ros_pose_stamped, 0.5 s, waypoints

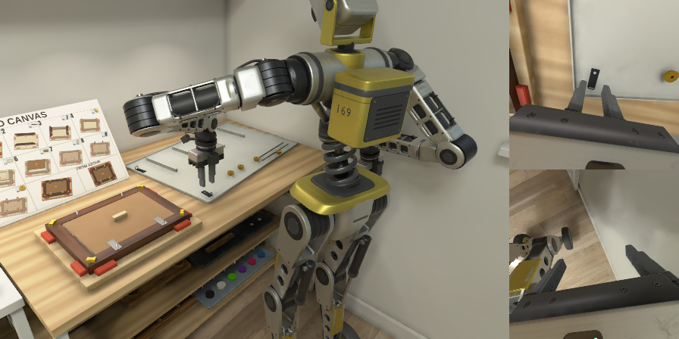R 113 -308 -16, -1 -20 -98, 11 -97 20, 110. L 317 267 55, 0 0 -100, 24 -97 0, 29. Base. Camera -622 699 637, 74 -49 -46, -54 -84 4
right_pose: {position: {x: 0.1126, y: -0.3081, z: -0.0156}, orientation: {x: 0.993, y: 0.053, z: -0.013, w: 0.100}}
right_gripper: {position: 0.1100}
left_pose: {position: {x: 0.3175, y: 0.2666, z: 0.0555}, orientation: {x: -0.993, y: -0.119, z: 0.001, w: 0.002}}
left_gripper: {position: 0.0290}
base: {forward: 0.0000, left: 0.0000, turn_left: 0.000}

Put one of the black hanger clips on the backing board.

left_pose: {position: {x: 0.3168, y: 0.2685, z: 0.0160}, orientation: {x: -0.993, y: -0.114, z: 0.000, w: -0.005}}
